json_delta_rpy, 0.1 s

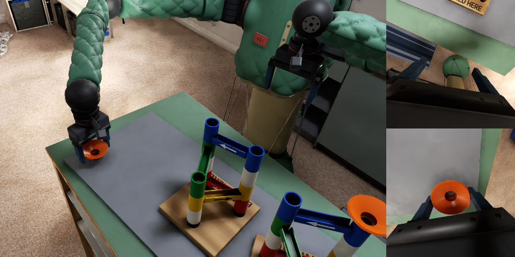R 914 -175 46, 0 0 -100, 100 0 0, 82. L 556 238 277, 0 0 -100, 0 -100 0, 110. Camera 1280 435 742, -62 -43 -66, -61 79 6

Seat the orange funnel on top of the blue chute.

{"right": {"position": {"x": -6.3, "y": 25.0, "z": 21.9}, "grip": 0.65}, "left": {"position": {"x": 0.0, "y": -0.1, "z": 0.0}}}
